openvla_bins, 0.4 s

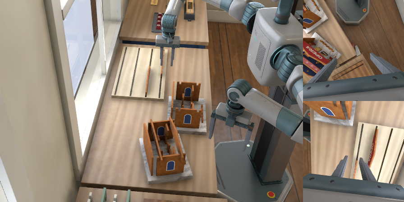R 85 -212 2088, -3 76 64, -100 -7 4, 44. L 304 161 1488, -3 76 65, 89 32 -33, 128. Base. Camera 1343, 3 -76 -65

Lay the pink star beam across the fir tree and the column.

121 103 211 128 128 128 89 128 128 128 128 128 128 255 128 128 128
